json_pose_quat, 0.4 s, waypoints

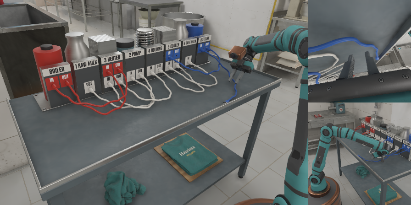R 693 -52 46, -36 58 -73, -86 -50 2, 28. Camera -304 639 568, 84 -21 -51, -23 -97 2
{"arm": {"position": [0.693, -0.052, 0.046], "rotation": [0.173, -0.805, 0.467, 0.323], "gripper": 0.028}}

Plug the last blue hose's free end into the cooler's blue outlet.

{"arm": {"position": [0.650, 0.014, 0.093], "rotation": [0.182, -0.795, 0.476, 0.329]}}
